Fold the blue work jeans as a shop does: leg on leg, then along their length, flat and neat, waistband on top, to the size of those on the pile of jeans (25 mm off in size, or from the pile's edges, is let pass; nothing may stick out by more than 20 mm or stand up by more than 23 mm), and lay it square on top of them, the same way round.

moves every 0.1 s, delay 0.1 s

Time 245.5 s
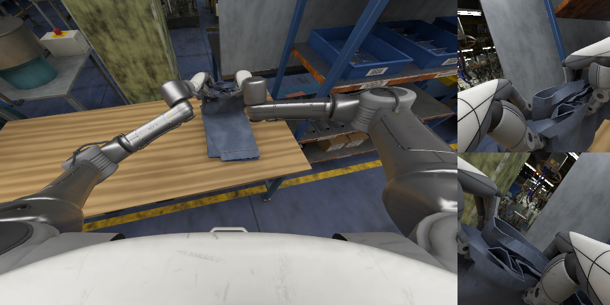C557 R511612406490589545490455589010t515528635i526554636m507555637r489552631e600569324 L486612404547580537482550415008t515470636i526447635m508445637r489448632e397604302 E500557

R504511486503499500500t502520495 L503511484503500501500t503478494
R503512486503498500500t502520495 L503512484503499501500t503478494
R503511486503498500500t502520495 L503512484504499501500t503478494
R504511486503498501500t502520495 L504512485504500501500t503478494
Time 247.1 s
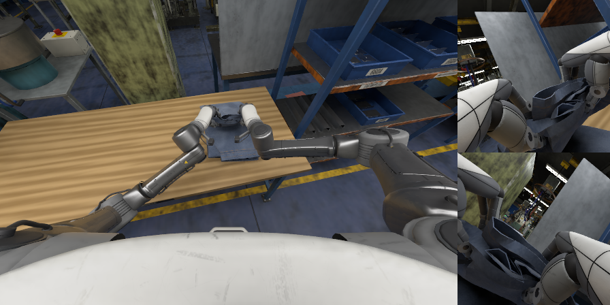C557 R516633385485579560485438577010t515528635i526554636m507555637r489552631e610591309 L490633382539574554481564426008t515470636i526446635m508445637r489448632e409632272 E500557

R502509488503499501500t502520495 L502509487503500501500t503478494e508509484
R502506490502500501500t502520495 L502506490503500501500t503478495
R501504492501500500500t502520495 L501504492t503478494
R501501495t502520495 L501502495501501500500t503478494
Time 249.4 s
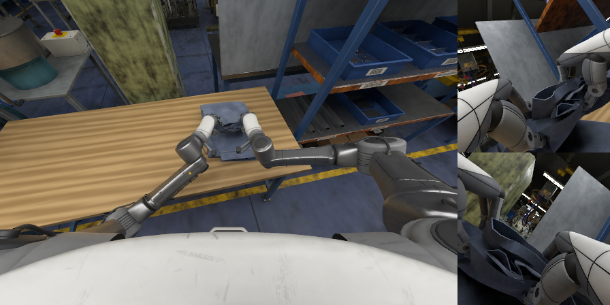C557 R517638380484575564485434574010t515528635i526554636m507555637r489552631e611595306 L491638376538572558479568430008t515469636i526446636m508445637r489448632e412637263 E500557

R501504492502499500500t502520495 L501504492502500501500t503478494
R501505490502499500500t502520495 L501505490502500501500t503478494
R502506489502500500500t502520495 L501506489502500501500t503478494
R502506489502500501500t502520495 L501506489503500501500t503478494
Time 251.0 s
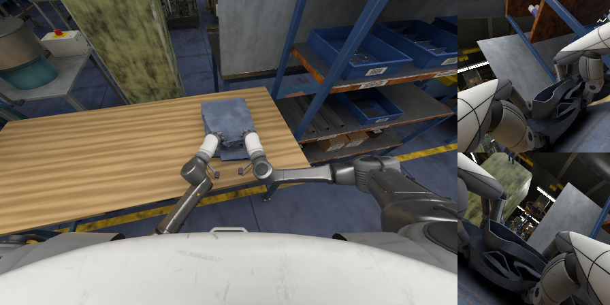C557 R519649367482565573485424564010t515528635i526554636m507555637r489552631e612605296 L493649363532565568475576440008t515469636i526446636m508444637r489448632e430644238 E500557

Rt502520495 Lt503478494
Rt502520495 Lt503478494
Rt502520495 Lt503478494
R500498498t502520495 Lt503478494
Rt502520495 Lt503478494
R500499497t502520495 L499499497t503478494
R499500497t502520495 L498500496t503478494
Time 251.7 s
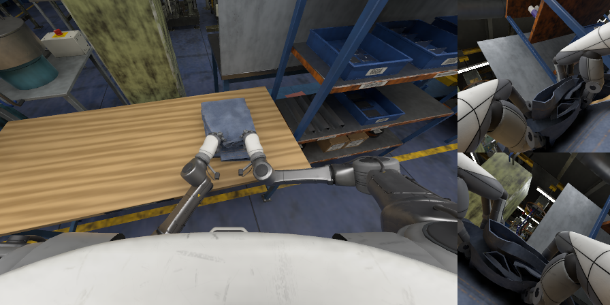C557 R519649366482565574485424564010t515528635i526554636m507555637r489552631e612606296 L493649362532565568475576440008t515469636i526446636m508444637r489448632e431644237 E500557

R498500495t502520495 L498501494501500500500t503478494
R498501494501499500500t502520495 L497501493t503478494
R497502492t502520495e498500501 L497502492501500501500t503478494
R497502492t502520495 L496502492t503478494
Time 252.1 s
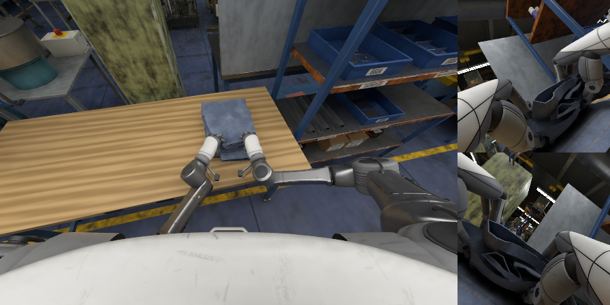C557 R518650365482565574485424563010t515528635i526554636m507555637r489552631e611606295 L493650361532565569475576440008t515469636i526446636m508444637r489448632e433644234 E500557

R497501493t502520495 L497502492501499501500t503478494
R497502494500499500500t502520495 L497502492t503478494
R498501495t502520495 L497502493t503478494
R499501496t502520495 Lt503478494
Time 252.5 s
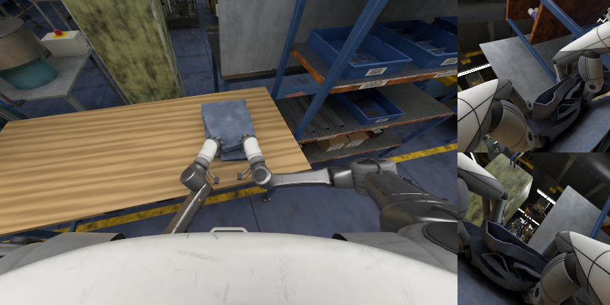C557 R517651363481564574485423562010t515528635i526554636m507555637r489552631e611607295 L492651359531564570474577441008t515469636i526445636m508444637r489448632e436645230 E500557

Rt502520495 L498500497t503478494
Rt502520495 Lt503478494
R499499499t502519495 Lt503478494
Rt502519495 Lt503478494
Rt502519495 L499500498t503478494
Rt502519495 Lt502483495i498505498m499504497r500496500
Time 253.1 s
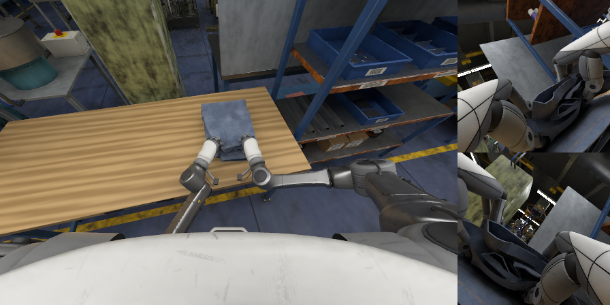C557 R517651362481564574484423562010t515528635i526554636m507555637r489552631e610608295 L491651358531564570474577441008t515469636i526445636m508444637r489447632e436645229 E500557

Rt502519495 Lt500498497i500489501m499488499r500484501
Rt502519495 Lt498511498i500475500m499480499r500473500
Rt502519495 Lt498515499i499475500m499479499r500471500
Rt502519495 Lt498516499i498478497m499482499r500483498
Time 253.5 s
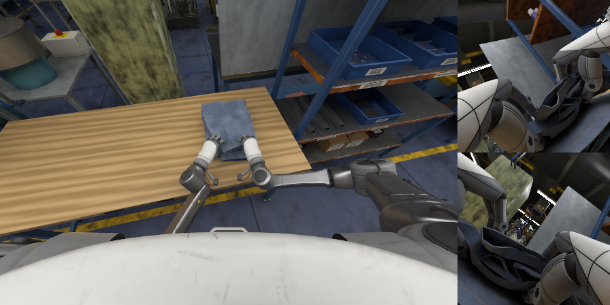C557 R517651362481564574484423562010t515528635i526554636m507555637r489552631e611608295 L491652358531564570474577441029t515473634i526428637m507428636r489426633e436645229 E500557

Rt502519495 Lt498514499i498491498m500490499
Rt502519495 Lt498513499i499498499r500499499
Rt502519495 Lt498513500
Rt502519495
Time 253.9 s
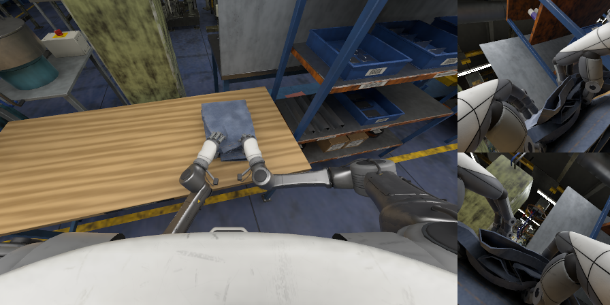C557 R517651363481564574484423562010t515528635i526554636m507555637r489552631e611608295 L491651358531564570474577441049t514480632i524415635m507415635r488415631e435644229 E500557

Rt502519495 Lt498512501
Rt502519495 Lt498512501
Rt502519495 Lt498513502
Rt502519495
Rt502519495 L499501500
Rt502519495 L500501501t498514501
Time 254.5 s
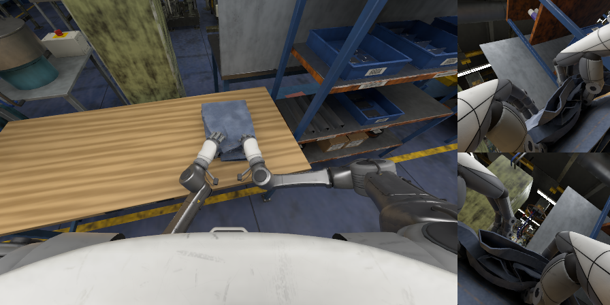C557 R517651363481564574484423562010t515528635i526554636m507555637r489552631e610608295 L491651358531564570474577441050t513481634i524415635m507415635r488415631e435644230 E500557

Rt502519495 L500500501
Rt502519495 L501500502
Rt502519495 L501500502
Rt502519495 L501500502
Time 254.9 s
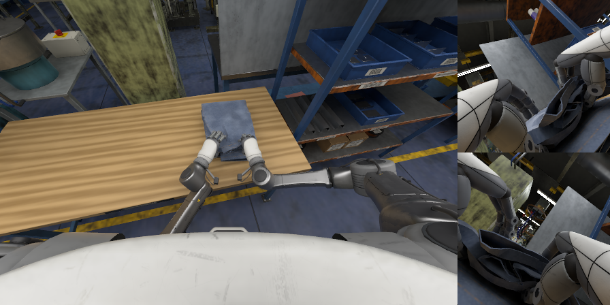C557 R517651363481564574484423562010t515528635i526554636m507555637r489552631e611608296 L492650358531564570474576441053t513485635i524415635m507415635r488415631e434645231 E500557

Rt502519495 L501500502
Rt502519495 L501500502t499509499
Rt502519495 L501500502t499507499
Rt502519495 Lt499505499
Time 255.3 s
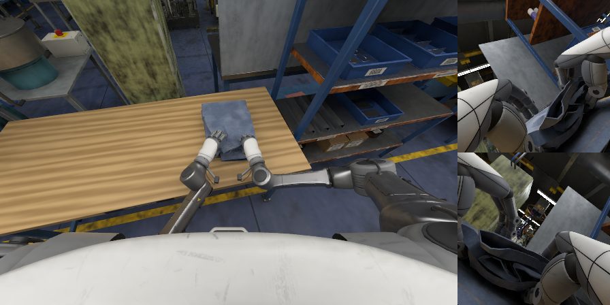C557 R517651363481564574484423562010t515528635i526554636m507555637r489552631e611608296 L492649359531565570474576441056t512487635i524415635m507415635r488415631e433644232 E500557

Rt502519495
Rt502519495 L497501499501499500500t500502500
Rt502519495 L494501498501497500500t500501500
Rt502519495 L491501496500496500500t500501500
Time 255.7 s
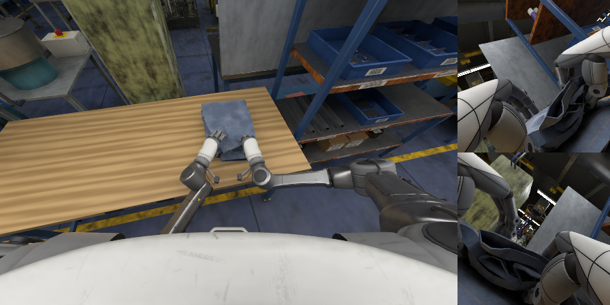C557 R517651363481564574484423562010t515528635i526554636m507555637r489552631e611608295 L492649359530565570474576441056t512487634i524415635m507415635r488415631e433644232 E500557

Rt502519495 L490500495500496500500t500501500
Rt502519495 L490500495501496500500
Rt502519495 L491500495501496500500t500501500
Rt502519495 L491500495500496500500t500501501
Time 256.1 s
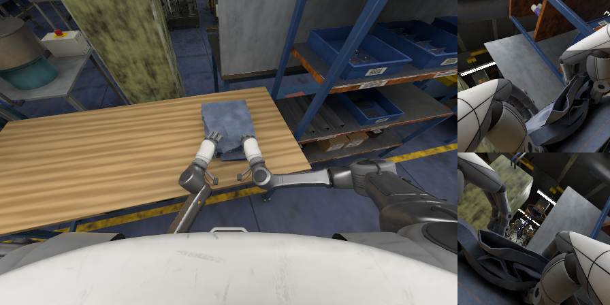C557 R517651362481564574484423562010t515528635i526554636m507555637r489552631e611608295 L488649357526564572478577440054t513485634i524415635m507415635r488415631e437644227 E500557

Rt502519495 L491500495500496500500t500501501
Rt502519495 L491500495500496500500
Rt502519495 L492500494500497500500
Rt502519495 L492500493500497500500t500502500
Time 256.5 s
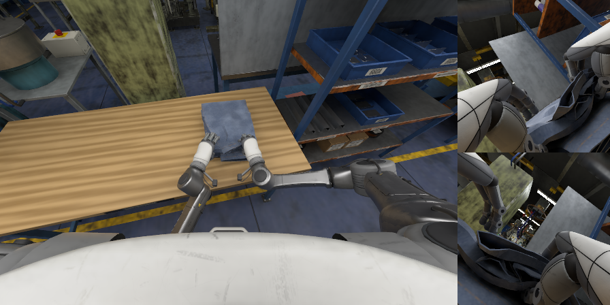C557 R517651362481564574484423562010t515528635i526554636m507555637r489552631e611608295 L485650356522565573481576438052t513483634i524415635m507415635r488415631e441644223 E500557

Rt502519495 L493499492500497500500
Rt502519495 L493499492500497500500
Rt502519495 L493499492
Rt502520495 L493499492501498500500
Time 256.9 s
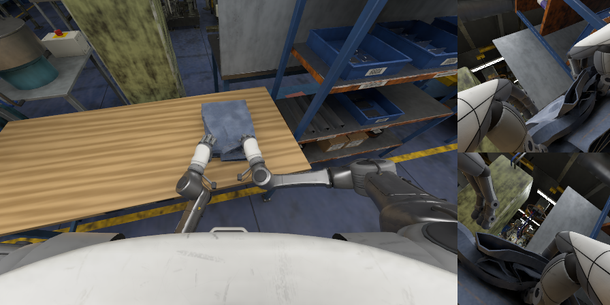C557 R517651363481564574484423562010t515528635i526554636m507555637r489552631e611608295 L482650353519565574484576437052t513484634i524415635m507415635r488415631e444643218 E500557

Rt502519495 L493499491501497500500
Rt502519495 L493499492500497500500t500501499
Rt502519495 L494499492500497500500e504498492
Rt502519495 L494499492500497500500t500499500e504498492
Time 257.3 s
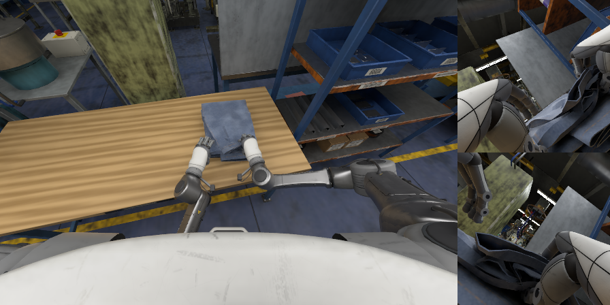C557 R517651363481564574484423562010t515528635i526554636m507555637r489552631e610608295 L479649350516564575486576437053t513485634i524415635m507415635r488415631e448642214 E500557

Rt502519495 L494499492500497500500t500498500e505498492
Rt502519495 L495497491499498500500e500498493
Rt502520495 L496496491499498500500t500499500e495499494
Rt502520495 L497496491499498500500e491499494
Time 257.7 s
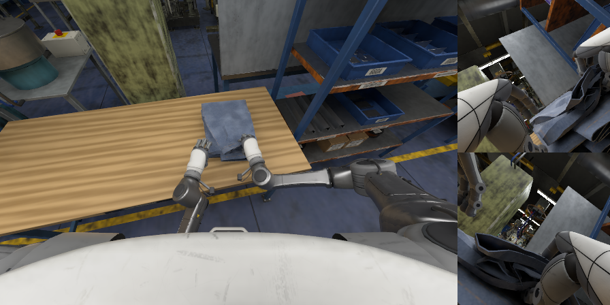C557 R517651363481564574484423562010t515528635i526554636m507555637r489552631e611608295 L477648346514565575488576436052t513483634i524415635m507415635r488415631e449641210 E500557

Rt502519495 L496496490499498500500
Rt502519495 L497495490499498500500
Rt502519495 L496496491498497500500
Rt502519495 L497496491
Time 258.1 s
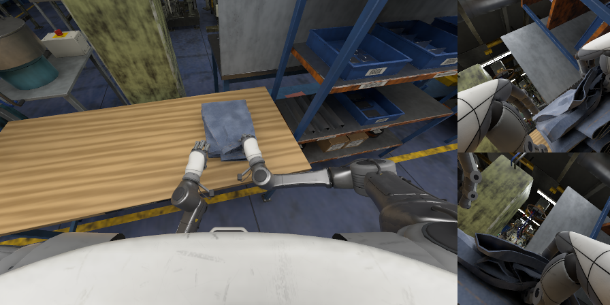C557 R517651363481564574484423562010t515528635i526554636m507555637r489552631e611608295 L475647343511566574490575434052t513483634i524415635m507415635r488415631e446640207 E500557

Rt502520495 L497496491499498500500
Rt502519495 L497496491498498500500e491499496
Rt502519495 L497495491498498500500e486500498
Rt502519495 L497496491499498500500e486500498
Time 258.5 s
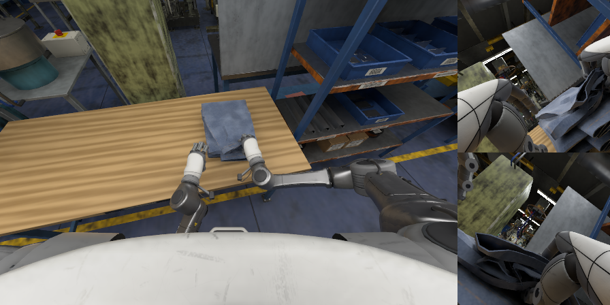C557 R517651363481564574484423562010t515528635i526554636m507555637r489552631e610608295 L474646339509568572492573432052t513483634i524415635m507415635r488415631e443640204 E500557

Rt502519495 L496496491499497500500e488499497
Rt502519495 L496492492497497500500
Rt502519495 L496486494494497501500e470503514
Rt502519495 L496484495491498501500e463504524
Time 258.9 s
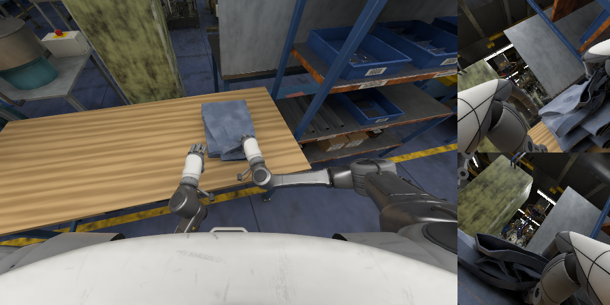C557 R517651363481564574484423562010t515528635i526554636m507555637r489552631e611607295 L473644337506570571495571430052t513483634i524415635m507415635r488415631e437639204 E500557

Rt502519495 L496484495490497500500e471504525
Rt502519495 L496483495491497500500
Rt502519495 L496483494491497501500
Rt502519495 L497483494491498501500
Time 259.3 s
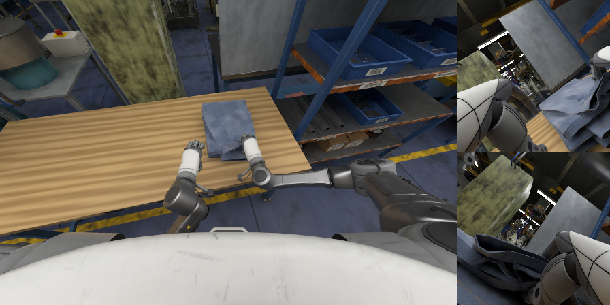C557 R517651363481564574484423562010t515528635i526554636m507555637r489552631e611608295 L471637334503579561497561421052t513483634i524415635m507415635r488415631e426641212 E500557

Rt502519495 L497483495491497500500e500505525
Rt502519495 L496483496491497500500e495505532
Rt502519495 L495483496491497500500e498505533
Rt502519495 L496483495490497500500e501504534
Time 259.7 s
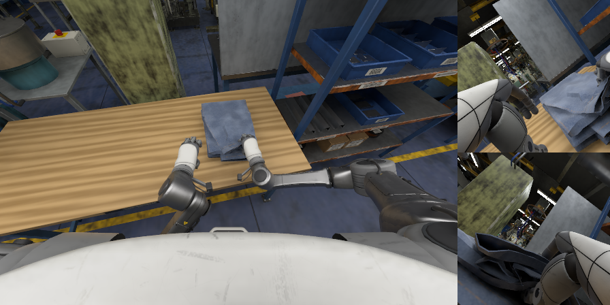C557 R517651363481564574484423562010t515528635i526554636m507555637r489552631e611608295 L470632332501586552500552414052t513483634i524415635m507415635r488415631e425642221 E500557

Rt502519495 L496483495490497500500e500502537
Rt502519495 L498487496493498501500e499501530
Rt502519495 Le500501516
Rt502519495
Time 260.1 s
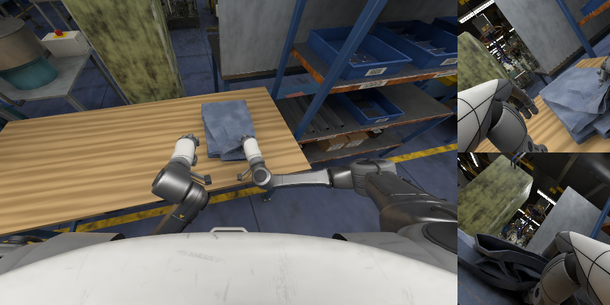C557 R517651362481564574484423562010t515528635i526554636m507555637r489552631e611608295 L468626330499592540503540409052t513483634i524415635m507415635r488415631e425643234 E500557

Rt502519495 L499499499
Rt502519495
Rt502519495
Rt502519495
Rt502519495 L499500500
Rt502519495 L498500500
Rt502519495
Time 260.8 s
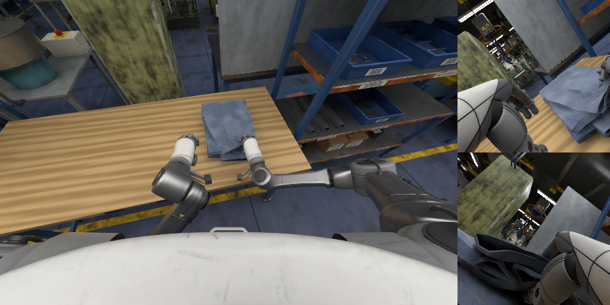C557 R517651362481564574484423562010t515528635i526554636m507555637r489552631e611608295 L468626330499592540503540408052t513483634i524415635m507415635r488415631e425644235 E500557

Rt502519495
Rt502519495
Rt502519495 L500498499499500500500
Rt502519495 L498493498496499500500
Rt502519495 L497488497494498500500e506501526
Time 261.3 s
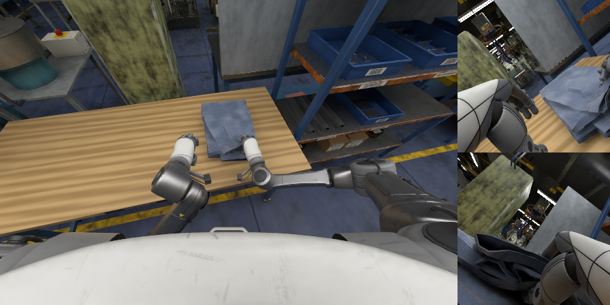C557 R517651363481564574484423562010t515528635i526554636m507555637r489552631e611608295 L468626330499592540503540408052t513483634i524415635m507415635r488415631e425644235 E500557

Rt502519495 L498491497495499500500e502500522
Rt502519495 L499496498e500500511
Rt502519496 Le500500503
Rt502519496
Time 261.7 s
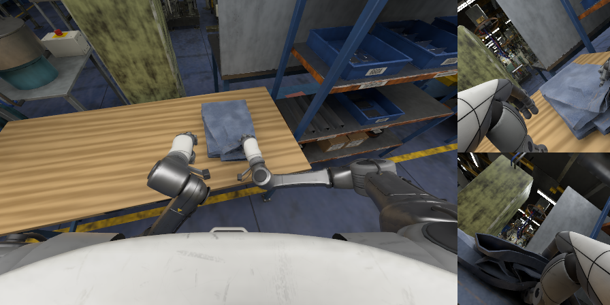C557 R517651362481564574484423562010t515528635i526554636m507555637r489552631e611608295 L467623329498594534505534406052t513483634i524415635m507415635r488415631e426644242 E500557

Rt502520495
Rt502516496i498496498m500497497r500503501
Rt500504498i500513502m500511499r499516502
Rt499492499i502525501m500528501r500528502
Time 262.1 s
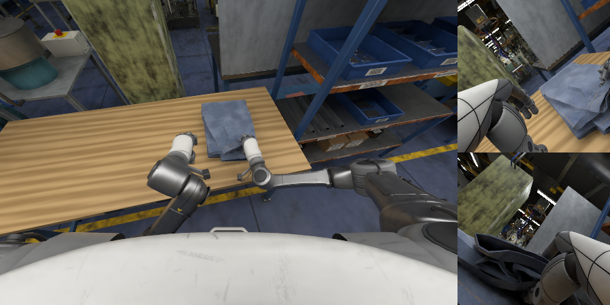C557 R517651362481564574484423562011t515528635i525555636m507557637r489554632e611608295 L467623329498594534505534406052t513483634i524415635m507415635r488415631e426644242 E500557

Rt498489499i501529499m499521499r500529500
Rt498487499i499524495m499517498r500517498
R500500499t498488500i498511498
Rt498488500i499502500
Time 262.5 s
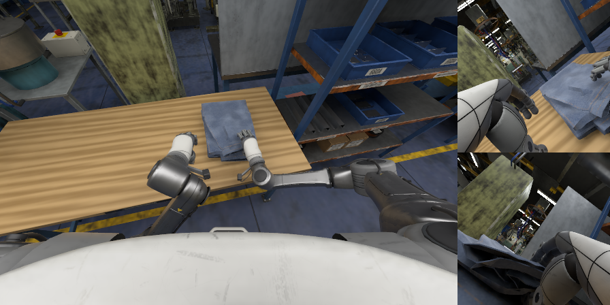C557 R517651363481564574484423562045t514523633i525585634m506582635r489584632e611607295 L467623329498594534505534406052t513483634i524415635m507415635r488415631e426644242 E500557

Rt498488500
Rt498487500
hold
Rt498487501
Rt498487501
Rt498486501
hold
R500501500t498486501
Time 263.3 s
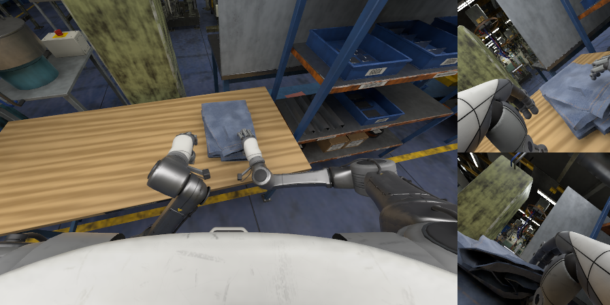C557 R517651363480564574484423562049t514519633i525585635m506585635r488585631e611607296 L467623330498594534505534406052t513483634i524415635m507415635r488415631e426644242 E500557

R499501500t498485501
R499500501
R499500501
R499500501t498487500
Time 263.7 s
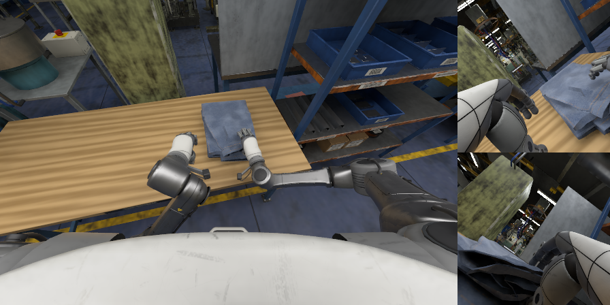C557 R516650363480564574484423562052t513517634i525585635m506585635r488585631e611607296 L467623330498594534505534406052t513483634i524415635m507415635r488415631e426644242 E500557

R499500502
R499500502
R499500502
R499500501t499491500
